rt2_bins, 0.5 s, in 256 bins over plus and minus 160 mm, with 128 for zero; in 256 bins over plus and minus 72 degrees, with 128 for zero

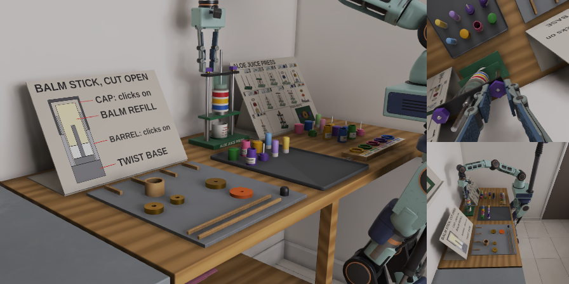R 657 265 273, 0 0 -100, 21 98 0, 27. Base. Camera -426 1430 441, 65 -72 -26, -74 -67 1

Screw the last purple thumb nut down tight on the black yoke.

0 128 128 128 128 128 78 215 128 128 128
